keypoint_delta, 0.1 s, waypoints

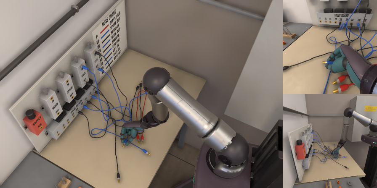R -83 1266 646, -32 79 -52, -85 0 53, 2, tips 16 34 125, 16 57 126, 6 44 64, -10 41 57, -22 41 52. Base. Camera 1280, 0 80 59, 100 0 0

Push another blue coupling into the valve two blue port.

R500500499495500503503500498t500513495i502488496m500501498r501500500l500501499 B500500500
